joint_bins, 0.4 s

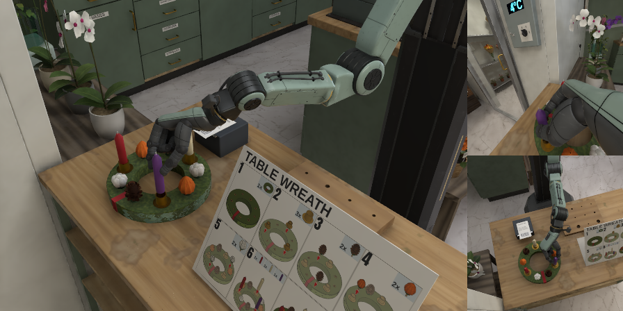R joints 10 23 82 -26 -57 88, 794 -182 149, 66 13 -74, 20 -98 0, 7, tips 19 37 148, 21 72 150, 8 54 76, -14 52 67. Torso joints 781. Camera 1199 553 810, -51 -60 -61, -75 66 -1

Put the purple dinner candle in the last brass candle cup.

129 129 127 130 128 129 0 128 128 128 128 128 128 128 128 128 128 128 128 128
